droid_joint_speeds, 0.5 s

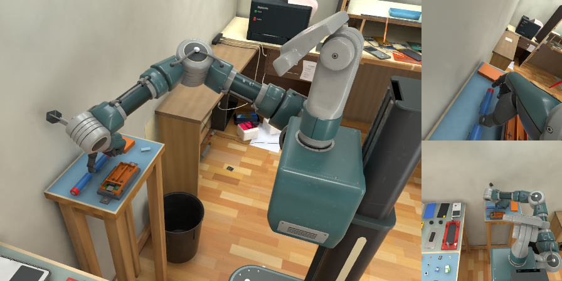R joints 110 3 -112 76 87 -106 162, 593 9 30, 28 -2 -96, -1 -100 1, 52, tips 15 1 124, 15 92 126, 6 44 74, -10 40 66, -22 40 59. Torso joints 473. Base. Camera 112 597 661, 21 -76 -62, -95 -31 5

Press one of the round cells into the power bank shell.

[-0.01, 0.00, 0.00, 0.01, -0.01, 0.01, 0.01, 0.52, 0.000, 0.010, 0.000, 0.000, -0.006, 0.000, 0.000, 0.000, 0.000, 0.000, 0.000, 0.000, 0.000, 0.000, 0.000, 0.000, 0.000, 0.000, 0.000]
